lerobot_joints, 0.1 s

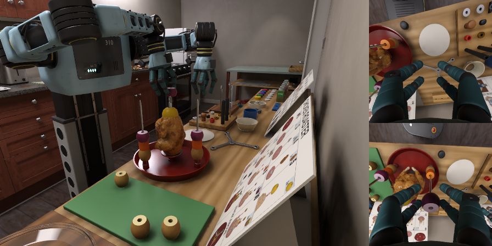R joints 102 -3 -86 103 90 -91 6, 325 117 1041, 22 4 -98, -18 98 0, 34, tips 18 -25 131, 19 25 131, -19 26 132, -19 -25 132. L joints 101 71 -92 122 97 -95 -43, 397 268 1021, 0 0 -100, 7 100 0, 27, tips 18 21 131, 19 -22 131, -19 -21 131, -19 21 131. Torso joints 703. Base. Camera 856 -477 1197, -57 75 -34, 80 60 -2
{"right_j1.pos": 102.4, "right_j2.pos": -3.2, "right_j3.pos": -86.5, "right_j4.pos": 103.1, "right_j5.pos": 89.9, "right_j6.pos": -91.2, "right_j7.pos": 6.0, "right_grip.pos": 31, "right_thumb_x.pos": 18.5, "right_thumb_y.pos": -25.4, "right_thumb_z.pos": 131.1, "right_index_x.pos": 18.6, "right_index_y.pos": 25.2, "right_index_z.pos": 131.4, "right_middle_x.pos": -18.6, "right_middle_y.pos": 25.7, "right_middle_z.pos": 131.9, "right_ring_x.pos": -18.6, "right_ring_y.pos": -24.8, "right_ring_z.pos": 131.8, "left_j1.pos": 100.7, "left_j2.pos": 70.9, "left_j3.pos": -91.8, "left_j4.pos": 122.3, "left_j5.pos": 97.3, "left_j6.pos": -95.1, "left_j7.pos": -42.5, "left_grip.pos": 24, "left_thumb_x.pos": 18.3, "left_thumb_y.pos": 21.2, "left_thumb_z.pos": 131.1, "left_index_x.pos": 18.6, "left_index_y.pos": -21.7, "left_index_z.pos": 131.5, "left_middle_x.pos": -18.6, "left_middle_y.pos": -21.0, "left_middle_z.pos": 131.3, "left_ring_x.pos": -18.6, "left_ring_y.pos": 21.0, "left_ring_z.pos": 131.1, "t1.pos": 702.7, "forward.pos": 0.0, "left.pos": 0.0, "turn_left.pos": 0.0}

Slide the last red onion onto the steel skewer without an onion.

{"right_j1.pos": 101.5, "right_j2.pos": -3.9, "right_j3.pos": -92.6, "right_j4.pos": 108.8, "right_j5.pos": 80.5, "right_j6.pos": -87.3, "right_j7.pos": 13.0, "right_grip.pos": 31, "right_thumb_x.pos": 18.4, "right_thumb_y.pos": -25.2, "right_thumb_z.pos": 131.1, "right_index_x.pos": 18.6, "right_index_y.pos": 25.8, "right_index_z.pos": 131.4, "right_middle_x.pos": -18.6, "right_middle_y.pos": 21.0, "right_middle_z.pos": 130.9, "right_ring_x.pos": -18.6, "right_ring_y.pos": -19.8, "right_ring_z.pos": 130.7, "left_j1.pos": 100.7, "left_j2.pos": 70.9, "left_j3.pos": -91.8, "left_j4.pos": 122.3, "left_j5.pos": 97.3, "left_j6.pos": -95.1, "left_j7.pos": -42.6, "left_grip.pos": 24, "left_thumb_x.pos": 18.3, "left_thumb_y.pos": 20.8, "left_thumb_z.pos": 131.5, "left_index_x.pos": 18.6, "left_index_y.pos": -21.0, "left_index_z.pos": 131.7, "left_middle_x.pos": -18.6, "left_middle_y.pos": -21.0, "left_middle_z.pos": 131.5, "left_ring_x.pos": -18.6, "left_ring_y.pos": 20.8, "left_ring_z.pos": 131.1, "t1.pos": 702.7, "forward.pos": 0.0, "left.pos": 0.0, "turn_left.pos": 0.0}
